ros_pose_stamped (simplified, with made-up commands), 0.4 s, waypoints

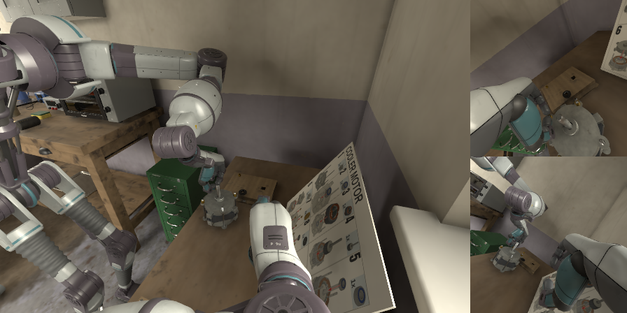R 771 -63 169, -9 56 -82, -14 81 57, 19, tips 24 31 133, 25 86 135, 8 54 93. L 562 167 78, 0 0 -100, -18 -98 0, 0, tips 24 -45 134, 27 -70 136, 8 -54 93. Base. Camera 811 -359 535, -27 82 -51, 96 28 -4
right_pose: {position: {x: 0.7708, y: -0.0633, z: 0.1692}, orientation: {x: 0.081, y: -0.951, z: -0.296, w: 0.024}}
right_gripper: {position: 0.0191}
right_thumb: {thumb_x: 0.0244, thumb_y: 0.0307, thumb_z: 0.1334}
right_index: {index_x: 0.0254, index_y: 0.0861, index_z: 0.1351}
right_middle: {middle_x: 0.0084, middle_y: 0.0542, middle_z: 0.0925}
left_pose: {position: {x: 0.5616, y: 0.1669, z: 0.0782}, orientation: {x: 0.996, y: -0.089, z: 0.002, w: 0.000}}
left_gripper: {position: 0.0000}
left_thumb: {thumb_x: 0.0242, thumb_y: -0.0452, thumb_z: 0.1336}
left_index: {index_x: 0.0271, index_y: -0.0697, index_z: 0.1355}
left_middle: {middle_x: 0.0081, middle_y: -0.0540, middle_z: 0.0926}
base: {forward: 0.0000, left: 0.0000, turn_left: 0.000}

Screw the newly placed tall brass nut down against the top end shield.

right_pose: {position: {x: 0.7711, y: -0.0636, z: 0.1688}, orientation: {x: 0.081, y: -0.951, z: -0.296, w: 0.024}}
right_thumb: {thumb_x: 0.0244, thumb_y: 0.0301, thumb_z: 0.1334}
right_index: {index_x: 0.0254, index_y: 0.0862, index_z: 0.1350}
right_middle: {middle_x: 0.0084, middle_y: 0.0548, middle_z: 0.0927}
left_pose: {position: {x: 0.5630, y: 0.1690, z: 0.0780}, orientation: {x: 0.935, y: -0.353, z: 0.001, w: 0.000}}
left_gripper: {position: 0.0001}
left_thumb: {thumb_x: 0.0252, thumb_y: -0.0492, thumb_z: 0.1316}
left_index: {index_x: 0.0281, index_y: -0.0657, index_z: 0.1335}
left_middle: {middle_x: 0.0084, middle_y: -0.0543, middle_z: 0.0875}
base: {forward: 0.0001, left: -0.0001, turn_left: 0.000}
